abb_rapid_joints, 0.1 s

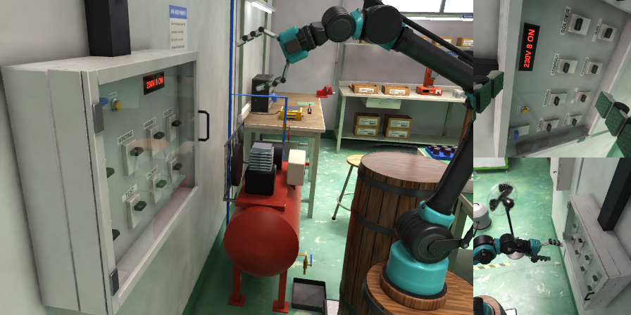R joints 80 -16 64 -18 29 -70, 268 -593 1423, 0 -89 -45, -1 45 -89, 116. Camera 1290 -439 1521, -93 -16 -33, -18 98 3
MoveAbsJ [80.2,-16.4,64.1,-18.1,28.5,-69.8], vmax, fine, tool0;
g_MoveTo 116.0;

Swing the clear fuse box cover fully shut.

Stop;
